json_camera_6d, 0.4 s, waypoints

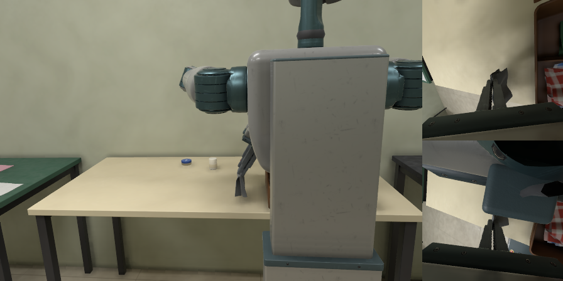R 118 120 1241, -46 83 33, 88 48 2, 5. L 128 102 1327, -48 86 18, 87 49 -2, 6. Base. Camera 535, -4 -97 -23
{"right": {"position": [0.118, 0.120, 1.241], "rotation": [0.139, -0.302, 0.943, 0.879, 0.476, 0.023], "gripper": 0.005}, "left": {"position": [0.128, 0.102, 1.327], "rotation": [0.106, -0.150, 0.983, 0.872, 0.489, -0.020], "gripper": 0.006}, "base": [0.000, 0.000, 0.000]}

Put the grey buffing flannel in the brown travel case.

{"right": {"position": [0.117, 0.121, 1.241], "rotation": [0.139, -0.301, 0.943, 0.880, 0.475, 0.022], "gripper": 0.005}, "left": {"position": [0.127, 0.102, 1.327], "rotation": [0.106, -0.149, 0.983, 0.873, 0.487, -0.020], "gripper": 0.005}, "base": [-0.003, -0.031, 0.000]}
